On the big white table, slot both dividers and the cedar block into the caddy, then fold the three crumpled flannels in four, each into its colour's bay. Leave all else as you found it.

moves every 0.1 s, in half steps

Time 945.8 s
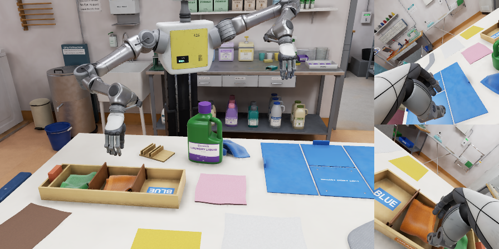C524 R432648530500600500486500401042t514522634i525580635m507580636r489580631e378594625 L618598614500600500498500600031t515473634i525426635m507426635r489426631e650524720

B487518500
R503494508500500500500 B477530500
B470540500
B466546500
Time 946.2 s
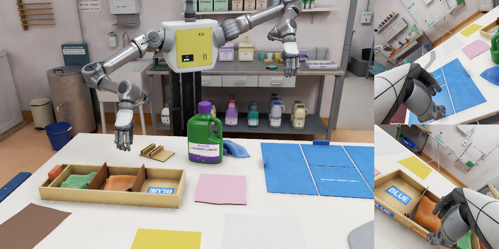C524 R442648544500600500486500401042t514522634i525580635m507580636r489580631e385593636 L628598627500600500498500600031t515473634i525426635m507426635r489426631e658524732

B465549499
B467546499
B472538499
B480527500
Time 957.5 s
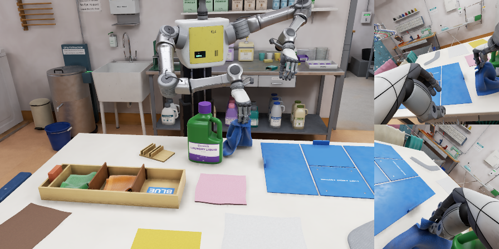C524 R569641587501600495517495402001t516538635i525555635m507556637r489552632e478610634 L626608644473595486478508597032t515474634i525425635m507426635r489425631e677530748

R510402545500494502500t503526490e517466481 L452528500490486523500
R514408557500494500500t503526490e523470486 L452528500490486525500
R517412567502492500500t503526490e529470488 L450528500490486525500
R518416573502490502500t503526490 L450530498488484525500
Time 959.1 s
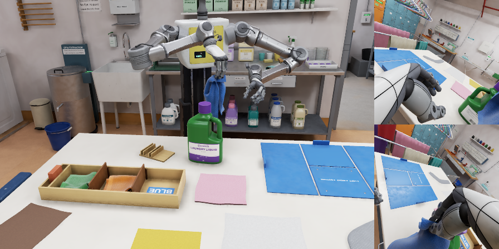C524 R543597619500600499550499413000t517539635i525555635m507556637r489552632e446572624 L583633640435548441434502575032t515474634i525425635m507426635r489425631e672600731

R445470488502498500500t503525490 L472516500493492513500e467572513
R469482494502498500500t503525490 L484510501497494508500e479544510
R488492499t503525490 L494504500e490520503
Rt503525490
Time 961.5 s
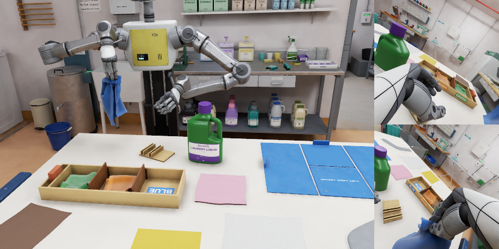C524 R410593615501600500518500402000t517539635i525554635m507556637r489552632e326569656 L459635620417543464460500592032t515474634i525425635m507426635r489425631e579610679

Rt503525490 B498462474
Rt503526490 B499472481
Rt503526490 B500484488
Rt503525490
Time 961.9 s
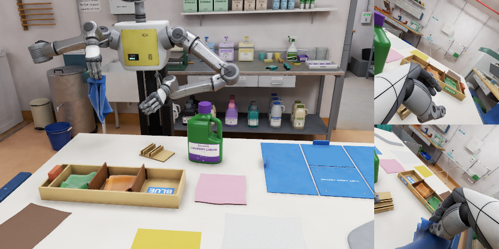C524 R394592618501600500513500401000t517539635i525554635m507556637r489552632e309569665 L443635621415543468465500594032t515474634i525425635m507426635r489425631e563610673

Rt503525490
Rt503525490
Rt503526490
Rt503526490
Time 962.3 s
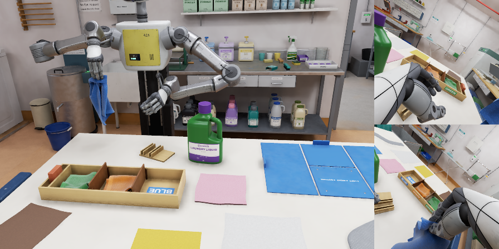C524 R396592618500600500513500401000t517539635i525554635m507556637r489552632e309569665 L445635620415542468465500594032t515474634i525425635m507426635r489425631e563610672

Rt503525490
Rt503525490
Rt503525490
Rt503526490
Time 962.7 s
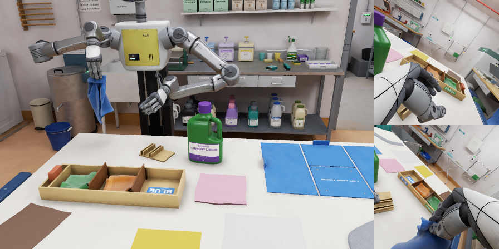C524 R395592618500600500513500401000t517539635i525554635m507556637r489552632e309569665 L444635620415542468465500594032t515474634i525425635m507426635r489425631e563610672

Rt503526490
Rt503525490
Rt503525490
Rt503525490
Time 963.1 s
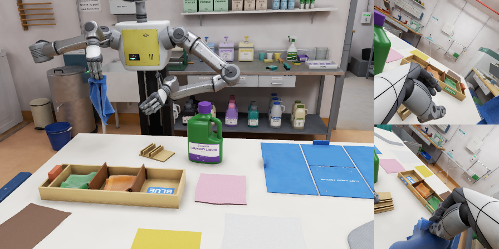C524 R395592618500600500513500401000t517539635i525554635m507556637r489552632e309569665 L444635621415542468465500594032t515474634i525425635m507426635r489425631e563610672

R496498497t503525490
R486498482t503526490
R475498466t503525490
R466498457t503525490
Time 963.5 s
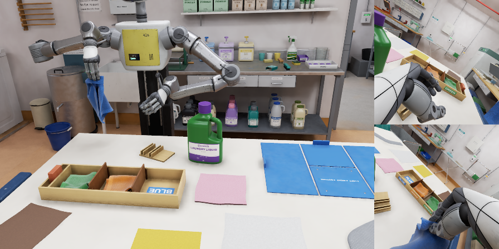C524 R392592613500600500513500401000t517539635i525554635m507556637r489552632e308569666 L445635621415542468465500594032t515474634i525425635m507426635r489425631e563610672

R467498459t503525490
R481500476t503525490
R494498494498502501500t503525490
Rt503525490
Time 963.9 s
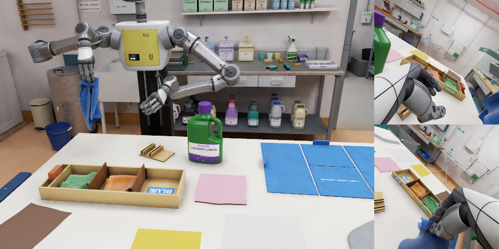C524 R389593608500600500513500401000t517539635i525554635m507556637r489552632e307569668 L444635620415542468465500594032t515474634i525425635m507426635r489425631e563610672

Rt503526490
Rt503525490
R499500503t503525490
Rt503525490
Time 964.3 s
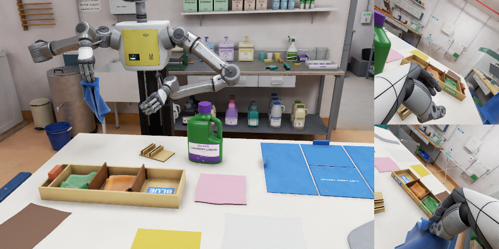C524 R389592608500600500512500401000t517539635i525554635m507556637r489552632e307569667 L444635621415542468465500594032t515474634i525425635m507426635r489425631e563610672

Rt503525490
Rt503525490
Rt503525490
Rt503525490
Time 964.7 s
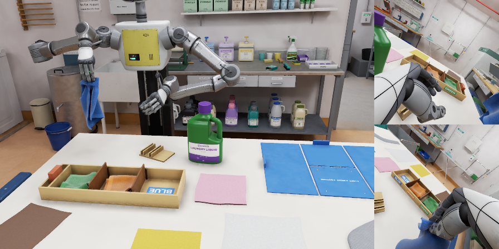C524 R389592608500600500512500401000t517539635i525554635m507556637r489552632e307569668 L444635621415542468465500594032t515474634i525425635m507426635r489425631e563610672

Rt503525490
Rt503525490
Rt503525490
Rt503525490
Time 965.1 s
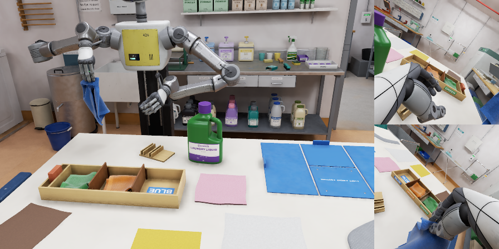C524 R389592608500600500512500401000t517539635i525554635m507556637r489552632e307569668 L444635621415542468465500594032t515474634i525425635m507426635r489425631e563610672

Rt503525490
Rt503525490
Rt503525490
Rt503525490
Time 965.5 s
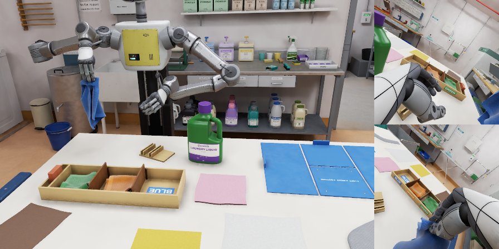C524 R389592608500600500512500401000t517539635i525554635m507556637r489552632e307569668 L444635621415542468465500594032t515474634i525425635m507426635r489425631e563610672

Rt503525490
Rt503525490
Rt503525490
Rt503525490
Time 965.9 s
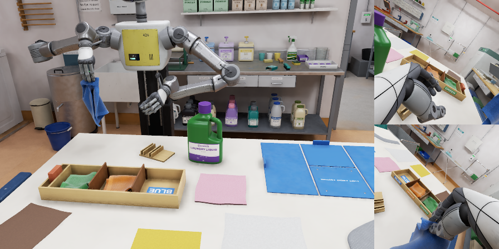C524 R389592608500600500512500401000t517539635i525554635m507556637r489552632e307569668 L444635621415542468465500594032t515474634i525425635m507426635r489425631e563610672

Rt503525490
Rt503525490
Rt503525490
Rt503525490
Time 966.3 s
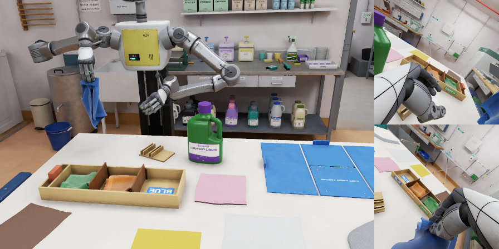C524 R389592608500600500512500401000t517539635i525554635m507556637r489552632e307569668 L444635621415542468465500594032t515474634i525425635m507426635r489425631e563610672

Rt503525490
Rt503525490
Rt503525490
Rt503525490
